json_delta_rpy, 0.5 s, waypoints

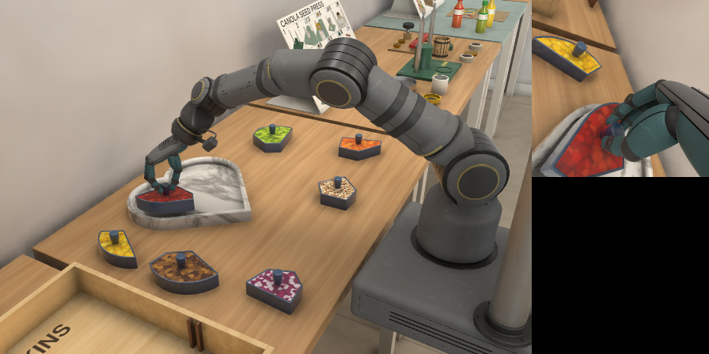R 620 139 882, 2 1 -100, 76 65 2, 11, tips 13 27 104, 20 50 105, 5 50 105. Base. Camera -76 826 1467, 47 -72 -51, -85 -53 -2

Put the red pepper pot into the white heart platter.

{"arm": {"position": {"x": 0.0, "y": 0.0, "z": -10.0}, "rotation": {"roll": -0.1, "pitch": 0.3, "yaw": -0.1}, "grip": 0.00, "thumb": {"thumb_x": 1.1, "thumb_y": 9.8, "thumb_z": -3.0}, "index": {"index_x": -1.4, "index_y": -6.5, "index_z": -2.4}, "middle": {"middle_x": 0.0, "middle_y": -3.2, "middle_z": -1.2}}, "base": {"forward": 0.2, "left": 0.4, "turn_left": 0.0}}
